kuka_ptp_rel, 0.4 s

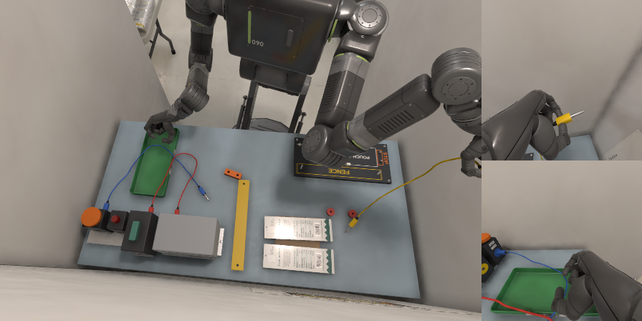R joints -8 14 -16 131 -37 -99 112, 363 -301 107, 60 -3 -80, -5 -100 0, 13, tips 17 27 107, 17 67 108, 7 43 74, -10 40 66, -22 40 59. L joints 68 -1 29 122 -71 -107 33, 359 506 464, 56 25 -79, 40 -92 0, 3, tips 18 -34 106, 18 -58 108, 6 -45 62, -10 -43 56, -22 -42 51. Torso joints 347. Base. Camera 682 132 971, -37 -14 -92, -34 94 -1

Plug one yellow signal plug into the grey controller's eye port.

R: PTP_REL {A1 -0.10, A2 0.00, A3 -0.02, A4 -0.19, A5 -0.02, A6 0.19, A7 0.16}
R: GRIP(13.2)
L: PTP_REL {A1 -3.75, A2 0.22, A3 -7.44, A4 1.99, A5 7.71, A6 1.31, A7 14.49}
L: GRIP(0.0)
SET_torso({t1 1.2})
